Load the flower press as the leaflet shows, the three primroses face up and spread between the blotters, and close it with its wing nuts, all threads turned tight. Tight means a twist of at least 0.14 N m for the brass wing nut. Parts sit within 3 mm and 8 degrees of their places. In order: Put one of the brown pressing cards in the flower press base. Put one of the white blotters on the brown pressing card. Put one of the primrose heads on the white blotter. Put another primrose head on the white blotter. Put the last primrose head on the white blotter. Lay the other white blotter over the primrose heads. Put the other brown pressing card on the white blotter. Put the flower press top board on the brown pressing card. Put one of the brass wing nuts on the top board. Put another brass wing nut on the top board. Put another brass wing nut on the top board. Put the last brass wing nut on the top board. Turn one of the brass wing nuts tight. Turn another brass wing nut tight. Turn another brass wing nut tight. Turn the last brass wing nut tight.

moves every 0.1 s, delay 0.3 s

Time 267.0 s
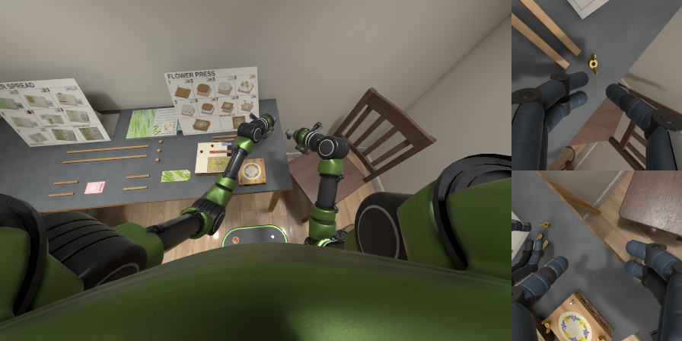C566 R548660355496589544578530445059t500461645i512538646m488537647e556655243 L520678387521589541561455565018t500518646i512483646m488483647e462648273

L506510512479498510500
L505511511481498509500
L504512509483499508500
L502513506488499506500
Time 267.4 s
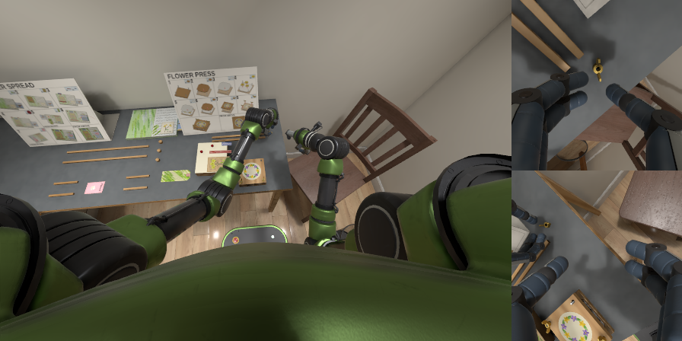C566 R548660354496590544578530445059t500461645i512538646m488537647e556655243 L522682390509598520564479574018t500518646i512483646m488483647e468640286

L501513504492500504500
L500514501
L500513500
L499509499
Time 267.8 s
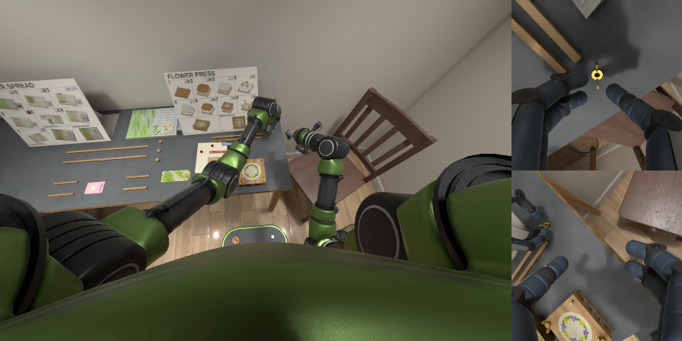C566 R548660354496590544578530445059t500461645i512538646m488537647e556655243 L523686393501600502564498577018t500518646i512483646m488483647e474630299

hold
hold
hold
Lt500495500i500504500m500504500
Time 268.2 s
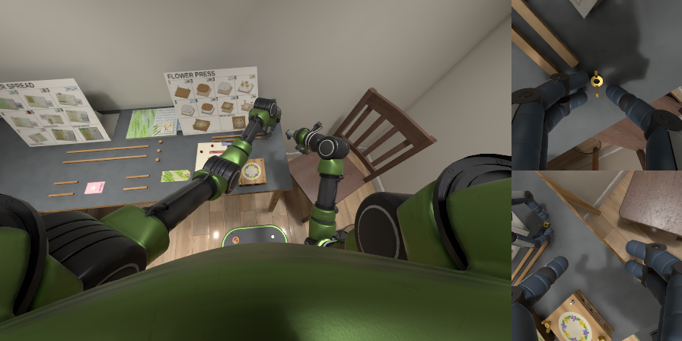C566 R548660354496589544578530445059t500461645i512538646m488537647e556655243 L523690393500600500564500577018t500518646i512483646m488483647e475627302

Lt500494500m500505500
Lt500494500i500504500m500505500
Lt500494500i500504500m500505500
Lt500494500i500504500m500505500
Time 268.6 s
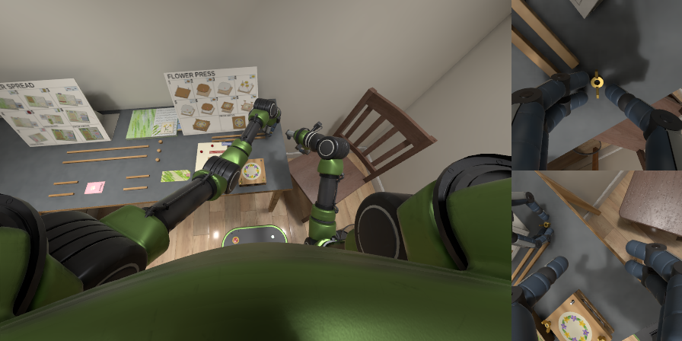C566 R548660354496590544578530445059t500461645i512538646m488537647e556655243 L523691393500600500564500577015t500516646i512485646m488485647e475627302

Lt500494500i500504500m500505500
Li500505500m500505500
Lt500499500i500505500m500502500
Lt500496498i500501499m500503498
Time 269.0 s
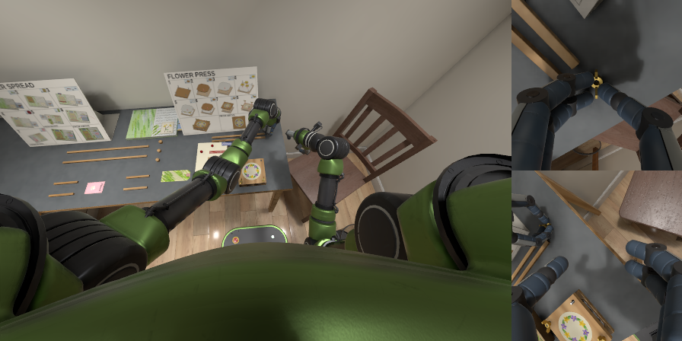C566 R548660354496590544578530445059t500461645i512538646m488537647e556655243 L523691393500600500564500577002t500509646i512489646m488491647e475627302

Lt500493496i500503498m500505497
Lt500489495i500504498m500507497
Lt500491496i500505498
Lt500493497i500504498
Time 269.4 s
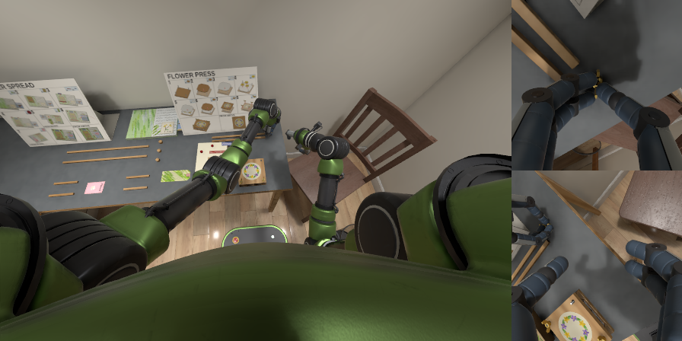C566 R548660354496589544578530445059t500461645i512538646m488537647e556655243 L523690393500600500564500577000t500507646i512491647m488492647e475627302

Lt500496498m500506497
hold
L499494499
L499485499t500495498i500503499m500506498
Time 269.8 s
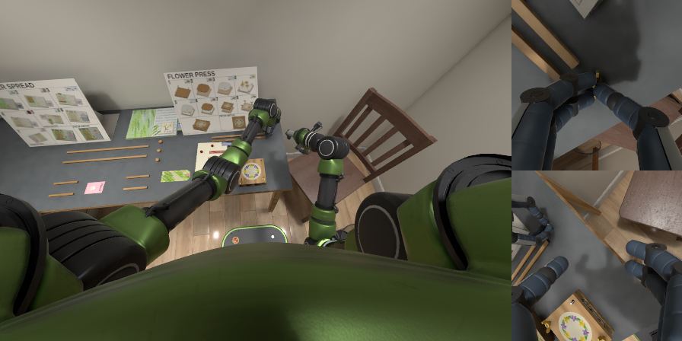C566 R548660354496590544578530445059t500461645i512538646m488537647e556655243 L523691393500600500564500577000t500505645i512491646m488492647e475627302

L498477495503502499500
L496474487507507498500
L493476478512512497500
L490479471515515497500
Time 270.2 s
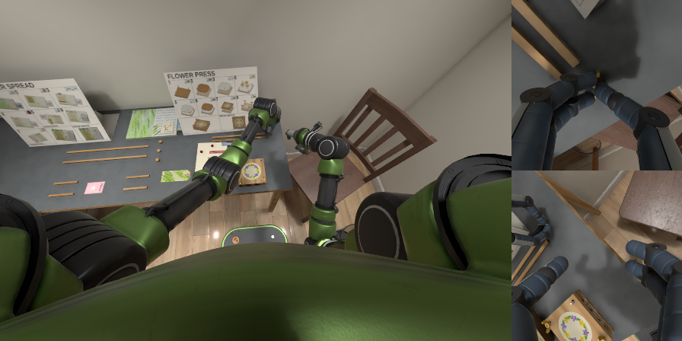C566 R548660354496590544578530445059t500461645i512538646m488537647e556655243 L523689393500600500564500577000t500506645i512491646m488492647e475627301

L488483467517517496500t500494497i500504498m500507497
L488485466517518496500t500493497i500505498m500508497
L487487465517519496500
L487488465516520497500
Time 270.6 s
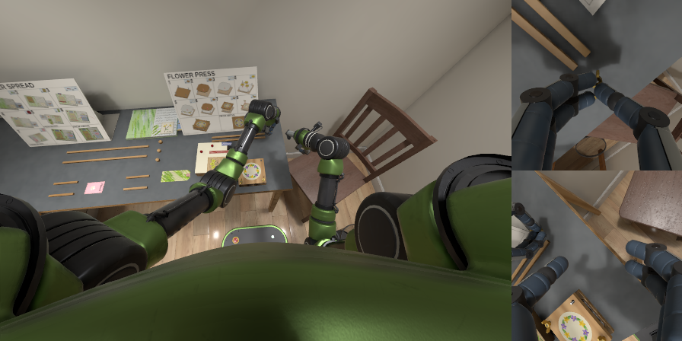C566 R548660354496590544578530445059t500461645i512538646m488537647e556655243 L522681388503599512572489569000t500506645i512491646m488492647e471636293

L486489463513522498500
L486490461510524500500
L486492459506525502500
L486495459502525504500
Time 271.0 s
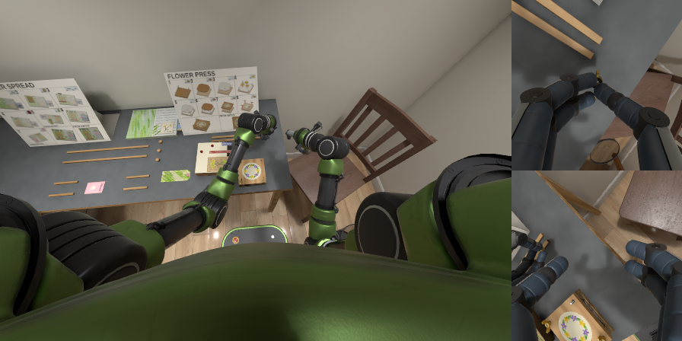C566 R548660354496590544578530445059t500461645i512538646m488537647e556655243 L518677378511595528583476549000t500506645i512492646m488492647e463646278

L486497461497524506500
L487499463493523508500
L488501465490522510500
L489503467488521511500
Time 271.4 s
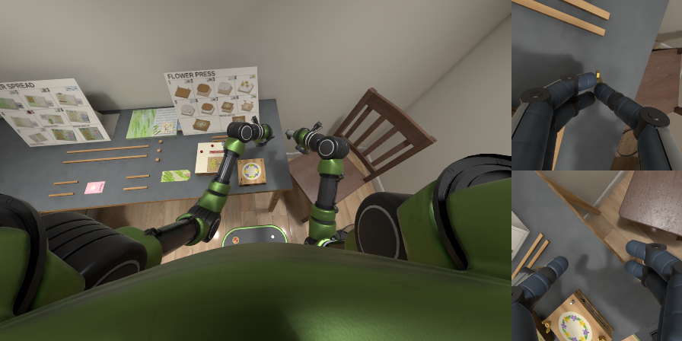C566 R548660355496589544578530445059t500461645i512538646m488537647e556655243 L514675366517594531594475525000t500506645i512492646m488492647e458651268

L490503469487520512500
L490504470486519513500
L491504472487518512500
L492503476488516511500
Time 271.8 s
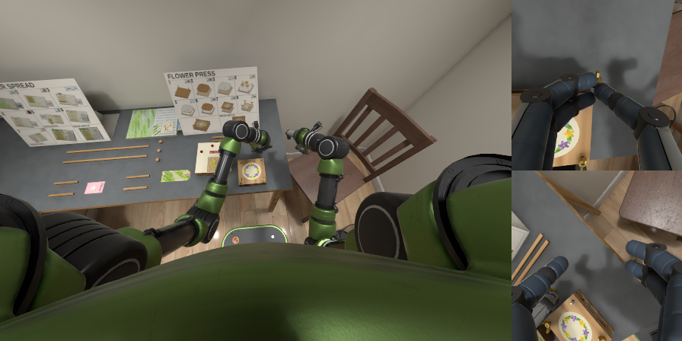C566 R548660355496590544578530445059t500461645i512538646m488537647e556655243 L510676355513597519599486504000t500506645i512492646m488492647e456651267

L494502481491512508500
L496501488
Lt500495498i500504498
Lt500496499i500503499m500506497
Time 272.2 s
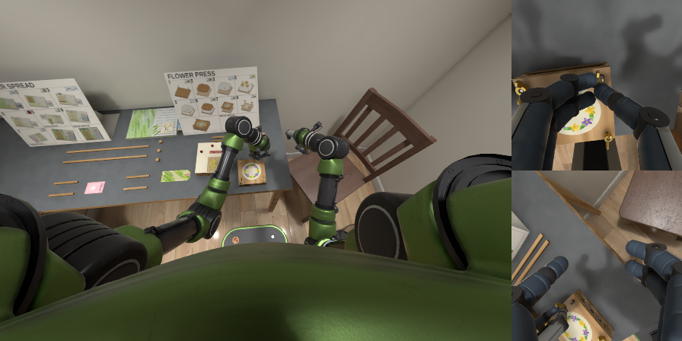C566 R548660355496590544578530445059t500461645i512538646m488537647e556655243 L508677346503600504599497486000t500506645i512492646m488492647e458650270

hold
hold
L503502501t500495498
L506504503499500500500
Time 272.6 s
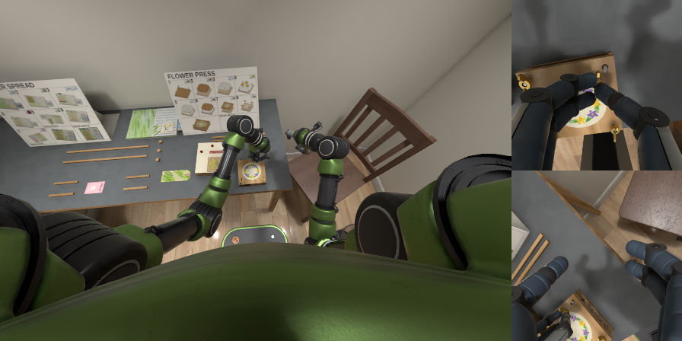C566 R548660355496589544578530445059t500461645i512538646m488537647e556655243 L507677344500600501598500482000t500506645i512492646m488493647e459649271

L508505504
L508506504
L505505503
L503505501
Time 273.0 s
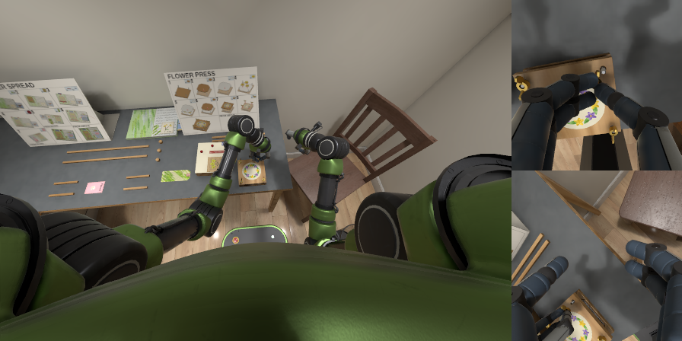C566 R548660355496590544578530445059t500461645i512538646m488537647e556655243 L508678345500600500598500482000t500506646i512493646m488493646e459649272

L501504500
L500504499t500497499m500502500
hold
Lt500496498i500502499m500503499
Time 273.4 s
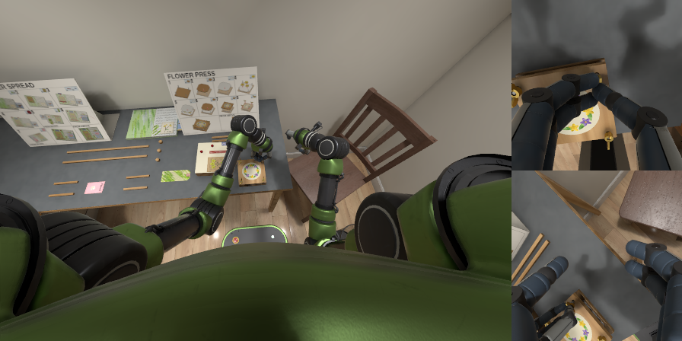C566 R548660355496590544578530445059t500461645i512538646m488537647e556655243 L510680346500600499598500482000t500504645i512493645m488495645e460648273

Lm500502499
hold
Li500501500m500502499
hold
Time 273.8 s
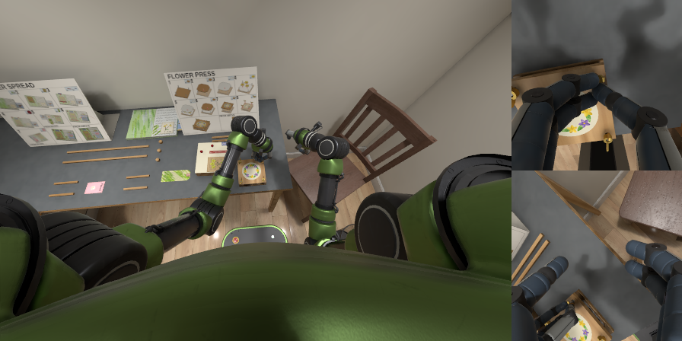C566 R548660355496589544578530445059t500461645i512538646m488537647e556655243 L510680346500600500598500482000t500504644i512494645m488495646e460649273

hold
L498499499
L498498499
L499498499
L500499499i500502499m500503499
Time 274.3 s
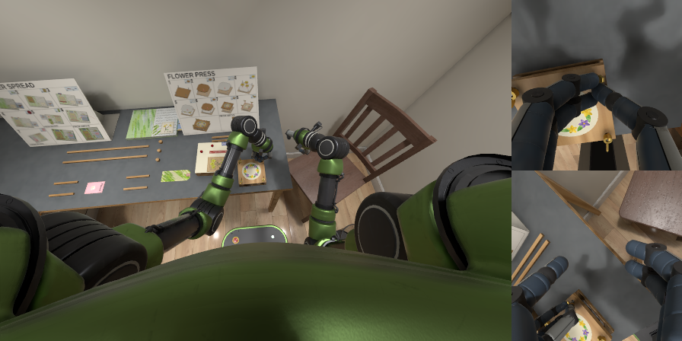C566 R548660355496589544578530445059t500461645i512538646m488537647e556655243 L510680346501600500598499482000t500503644i512494646m488495646e460649273

L500501499t500496498
L500502499t500495498i500503499m500504499
L500502499t500494497m500505498
hold
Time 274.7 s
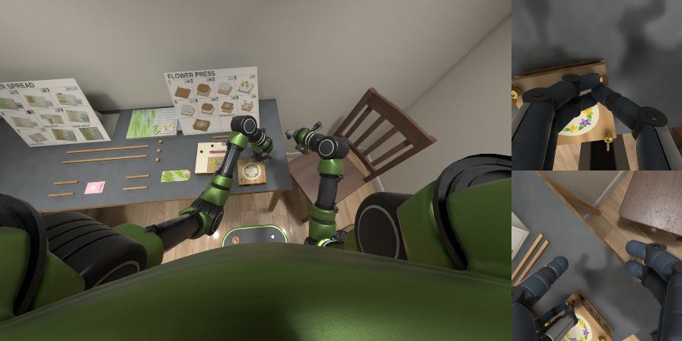C566 R548660355496590544578530445059t500461645i512538646m488537647e556655243 L510680346500600499598500482000t500503644i512494646m488495646e460648273

L499502499
Lt500497499i500501499m500502499
hold
hold
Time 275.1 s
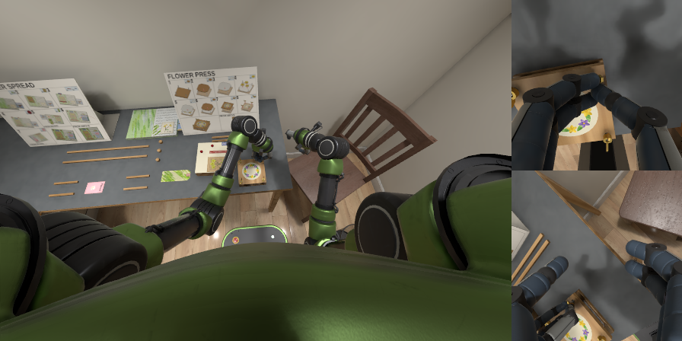C566 R548660355496589544578530445059t500461645i512538646m488537647e556655243 L510680346500600500598500482000t500503644i512494645m488495646e460648273

L499499499t500497499i500501500
L499497499
L498498500
hold
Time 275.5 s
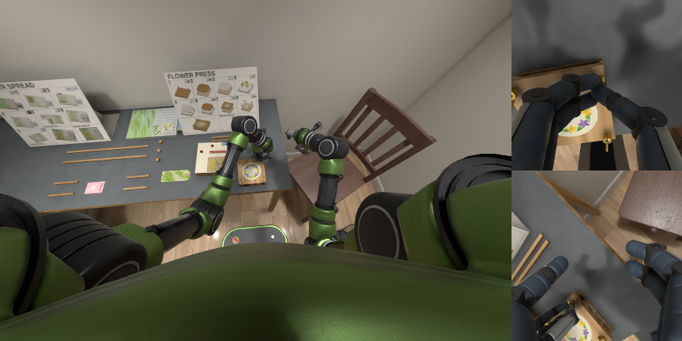C566 R548660355496589544578530445059t500461645i512538646m488537647e556655244 L510681346500600500598500482000t500503644i512494645m488495646e460648273

L499501500i500502499m500503499
L499502500t500496498i500503499m500504499
L499503500t500495498
Lt500494497i500504498m500505498
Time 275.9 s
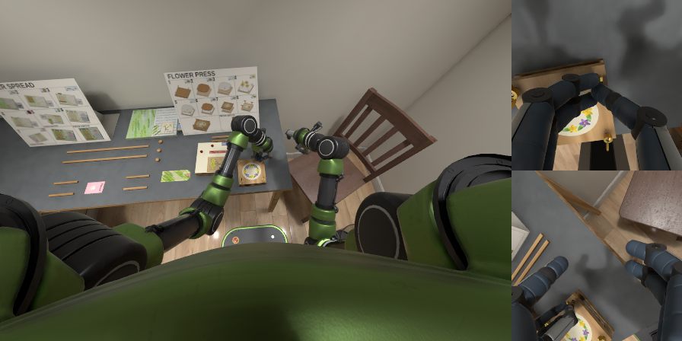C566 R548660355496590544578530445059t500461645i512538646m488537647e556655243 L510680346500600499598500482000t500503644i512493646m488495646e460648273

hold
hold
L499500500t500497499i500501500m500502499
L499498499
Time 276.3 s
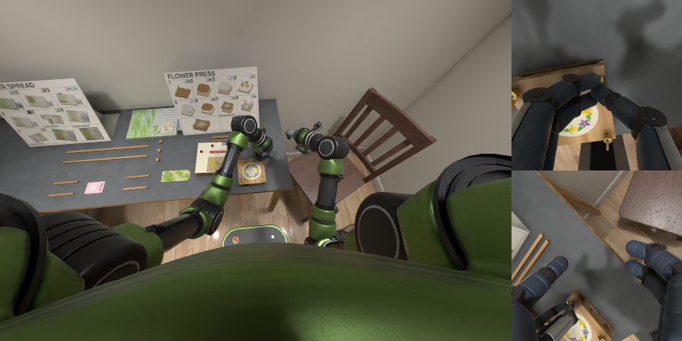C566 R548660355496589544578530445059t500461645i512538646m488537647e556655244 L510680346500600500598499482000t500503644i512494645m488495646e460648273

L498498498
L498499497
L499501497t500496498i500502499m500503499
L499503497t500495498i500503499m500504499
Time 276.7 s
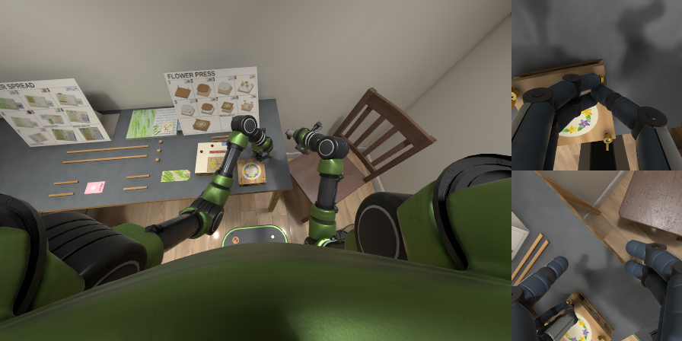C566 R548660355496590544578530445059t500461645i512538646m488537647e556655244 L510680346500600499598500482000t500503644i512494646m488495646e460648273

Lm500505498
Lt500494497i500504498
Lt500495498i500503499
hold
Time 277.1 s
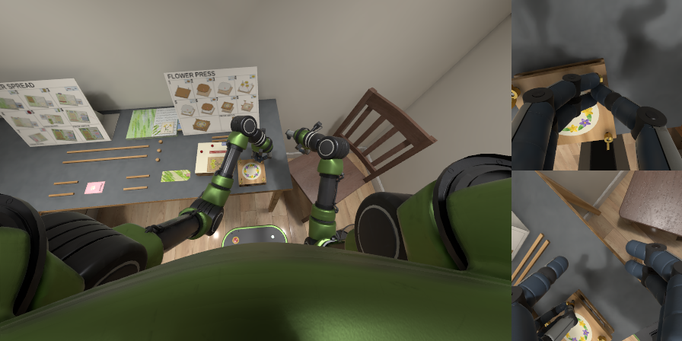C566 R548660355496590544578530445059t500461645i512538646m488537647e556655243 L510680346500600500598500482000t500502644i512494646m488495646e460649273

Lt500494498i500504499m500505498
Lt500497499i500501499m500503499
hold
L498500499
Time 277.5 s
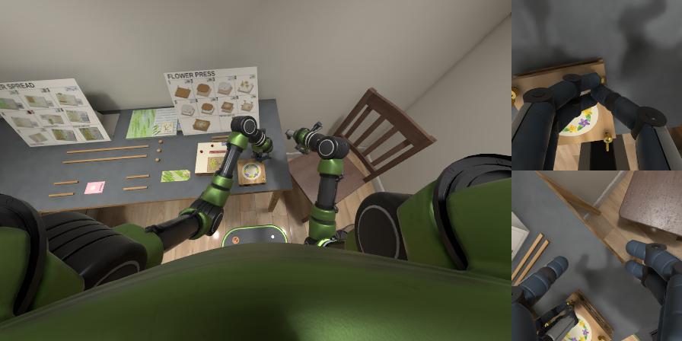C566 R548660355496589544578530445059t500461645i512538646m488537647e556655243 L510680346501600500598499482000t500502644i512494646m488495646e460649273

L498498499
L498498500
L498499501
L498501502i500502499
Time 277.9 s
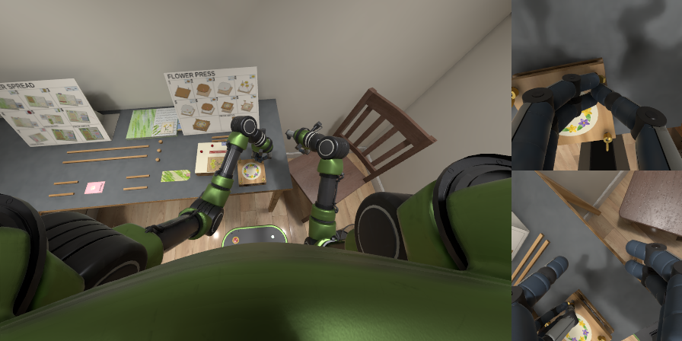C566 R548660355496589544578530445059t500461645i512538646m488537647e556655244 L510680346501600500598499482000t500503644i512494645m488495646e460649273

L499503501t500497499i500501500m500502499
Lt500498499
Lt500497499m500503499
Lt500496498i500502499
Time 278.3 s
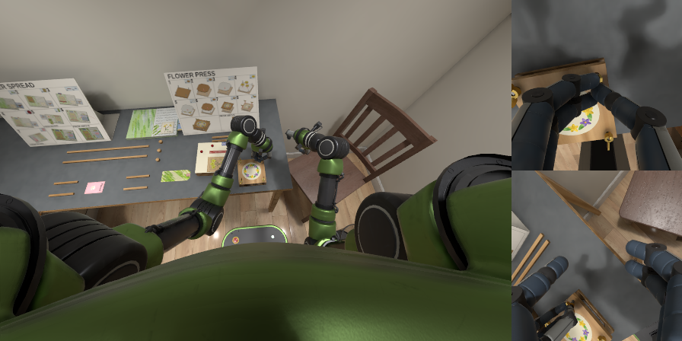C566 R548660355496589544578530445059t500461645i512538646m488537647e556655243 L510680346500600499598500482000t500503644i512494645m488495646e460649273

Li500503499m500504498
Lt500495498i500504499
Lt500494498m500505498
hold
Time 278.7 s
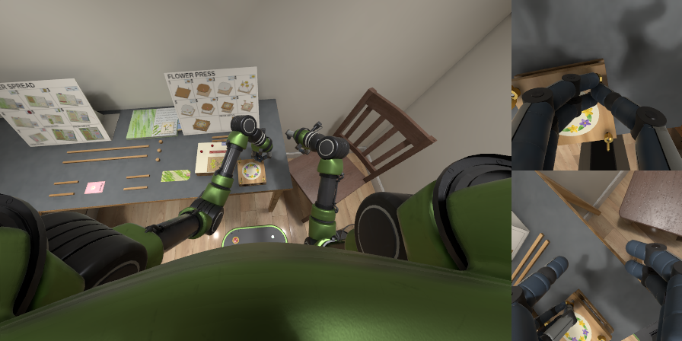C566 R548660355496589544578530445059t500461645i512538646m488537647e556655244 L510680346500600500598499482000t500502644i512494646m488495646e460648273

L498500500t500494497i500504498
L498499500
L498499499
hold
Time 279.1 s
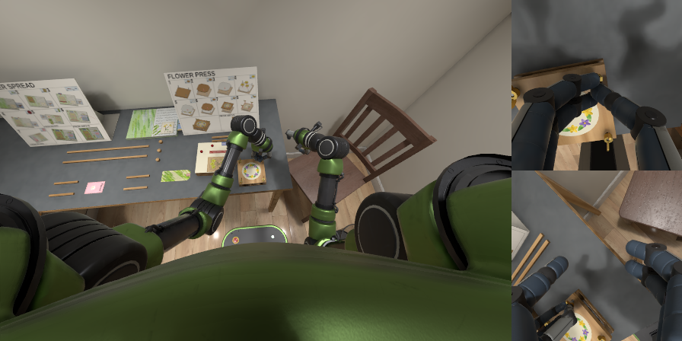C566 R548660355496589544578530445059t500461645i512538646m488537647e556655244 L510680346501600500598499482000t500502644i512494646m488495646e460648273

L499501498
L499503498
L499503498
hold
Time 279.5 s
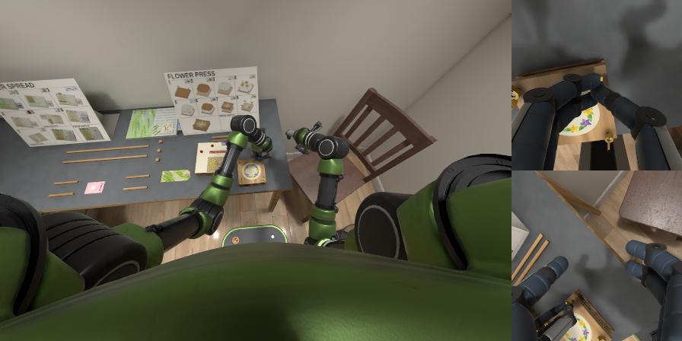C566 R548660355496590544578530445059t500461645i512538646m488537647e556655243 L509680346500600499598500482000t500502644i512495645m488495646e460648273

hold
L498500498
L499499498
L500499498
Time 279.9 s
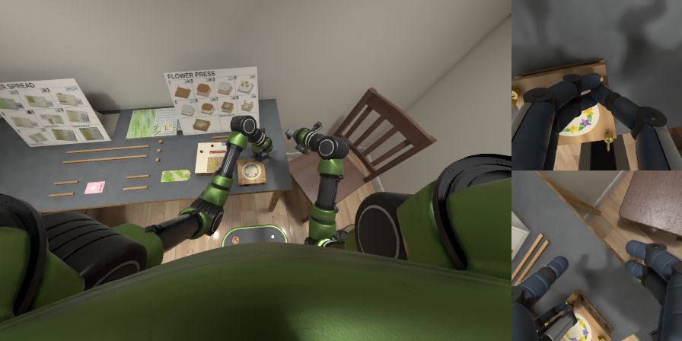C566 R548660355496589544578530445059t500461645i512538646m488537647e556655244 L509680346501600500598499482000t500502644i512495645m488495646e460649273

L503500499
L503501499
L502502499m500505498
L501502499
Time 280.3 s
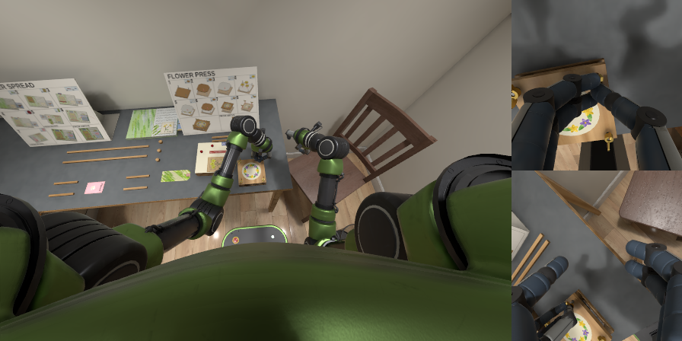C566 R548660355496590544578530445059t500461645i512538646m488537647e556655243 L509680346500600500598500482000t500502644i512495645m488495646e460649272

L500502499t500497499i500502500m500503499
Li500501500
hold
hold
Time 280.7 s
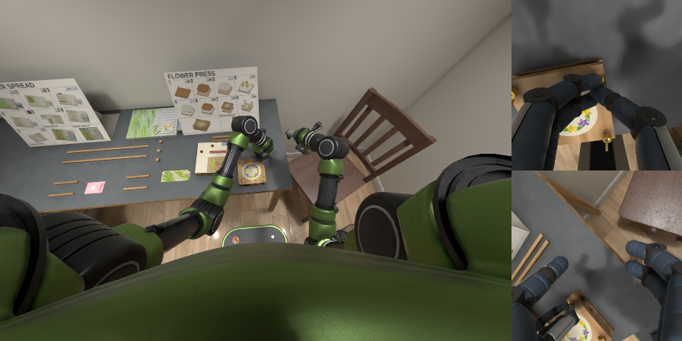C566 R548660355496589544578530445059t500461645i512538646m488537647e556655243 L510681346500600499598500482000t500502644i512495645m488496646e460648273

L499499499
L499497500
hold
L499498501
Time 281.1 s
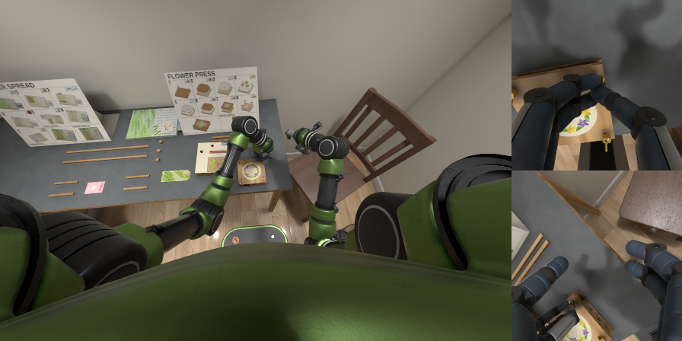C566 R548660355496589544578530445059t500461645i512538646m488537647e556655243 L510681346500600500598500482000t500502644i512494646m488495646e460649273

L499500501i500502499
L499502500t500496498m500504498
Lt500495498i500503499m500505498
L500502499t500497499i500501500m500503499
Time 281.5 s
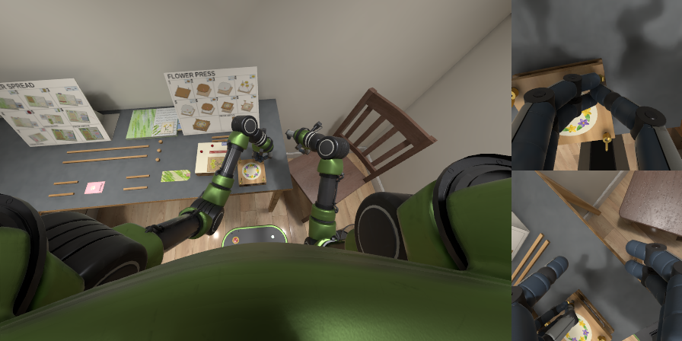C566 R548660355496590544578530445059t500461645i512538646m488537647e556655243 L510680346500600499598500482000t500502644i512495646m488495646e460648273

Li500501499
hold
Li500502499
hold
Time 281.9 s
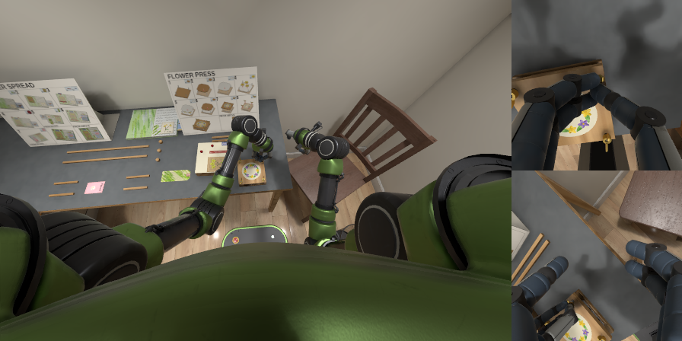C566 R548660355496589544578530445059t500461645i512538646m488537647e556655243 L510680346500600500598500482000t500502644i512494646m488495646e460648273

hold
L499499499
L499497499
L498498498
L498499496
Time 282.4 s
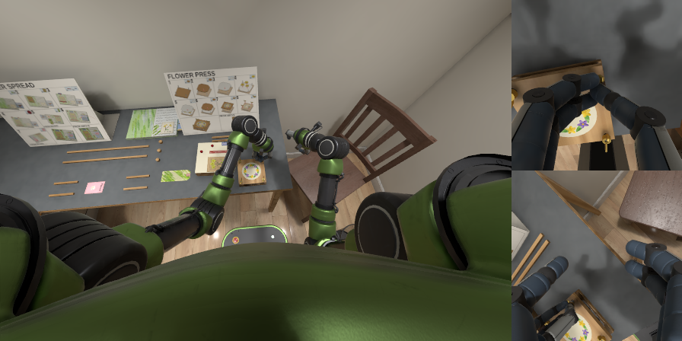C566 R548660355496589544578530445059t500461645i512538646m488537647e556655243 L510681346500600500598500482000t500502644i512494646m488496646e460648273

L498501496t500496498i500503499m500503498
L499502496t500495498i500504499m500504498
Lt500496498i500503499m500503498
L499502498t500497499i500502499m500503499
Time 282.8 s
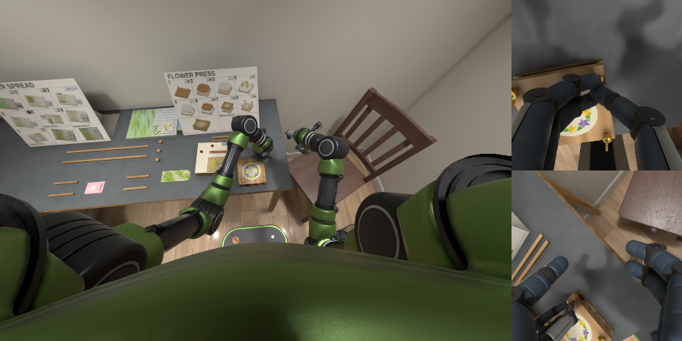C566 R548660355496590544578530445059t500461645i512538646m488537647e556655243 L510680346500600499598500482000t500502644i512494646m488496646e460648273

L499502499
hold
hold
L499500499
